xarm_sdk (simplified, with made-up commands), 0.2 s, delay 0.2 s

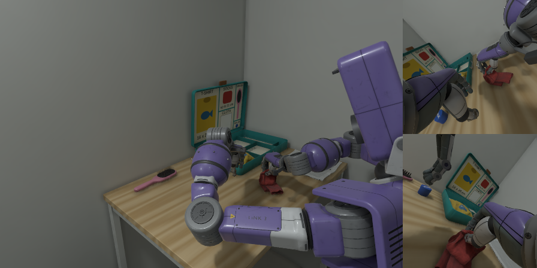R 594 -17 64, 47 -9 -88, 86 -17 48, 2, tips 15 40 123, 21 57 125, 4 58 125, -13 53 122. L 583 142 123, 10 -14 -98, -57 81 -17, 39, tips 15 -20 124, 21 -74 125, 4 -74 125, -13 -75 122. Base. Camera -159 661 581, 85 -42 -33, -45 -89 -2
right.set_servo_cartesian([593.8, -17.0, 63.6, 151.4, 0.1, 78.9])
right.set_gripper_position(19)
right.move_thumb(15.3, 40.3, 122.9)
right.move_index(20.6, 57.4, 125.0)
right.move_middle(3.9, 57.5, 124.7)
right.move_ring(-12.7, 52.7, 121.9)
left.set_servo_cartesian([583.1, 142.3, 122.7, -170.1, 0.1, -145.0])
left.set_gripper_position(349)
left.move_thumb(14.6, -19.7, 124.0)
left.move_index(21.1, -74.0, 125.3)
left.move_middle(3.9, -74.1, 125.3)
left.move_ring(-12.5, -74.7, 121.7)
base.move(0.0, 0.0, 0.0)

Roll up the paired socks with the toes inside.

right.set_servo_cartesian([578.4, -13.8, 64.5, 146.2, -0.1, 78.9])
right.set_gripper_position(0)
right.move_thumb(15.8, 45.9, 120.7)
right.move_index(21.0, 52.8, 123.7)
right.move_middle(4.2, 55.6, 123.6)
right.move_ring(-12.7, 53.4, 121.9)
left.set_servo_cartesian([582.9, 142.1, 123.0, -170.1, 0.1, -145.0])
left.set_gripper_position(350)
left.move_thumb(14.7, -20.1, 124.0)
left.move_index(21.0, -73.3, 125.3)
left.move_middle(4.0, -74.2, 125.3)
left.move_ring(-12.5, -74.8, 121.6)
base.move(0.1, 0.0, 0.0)
